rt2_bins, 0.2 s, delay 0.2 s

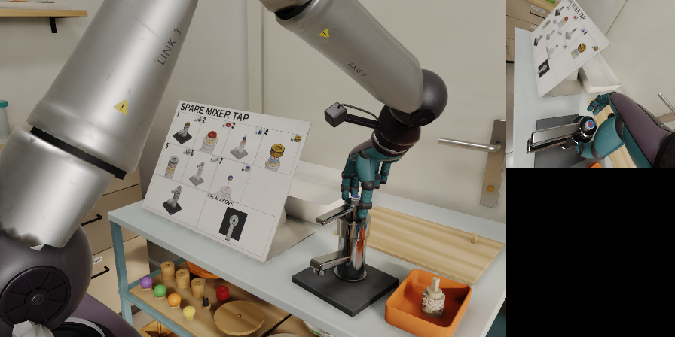R 603 -22 159, -7 8 -99, 72 70 1, 63, tips 15 8 124, 24 85 126, 6 86 126, -10 40 66, -22 40 58. Base. Camera -39 -345 462, 71 62 -32, 66 -75 -1

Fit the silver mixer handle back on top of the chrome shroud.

0 110 129 149 128 128 128 62 128 125 128 128 132 128 128 132 128 128 128 128 128 128 128 128 128 128
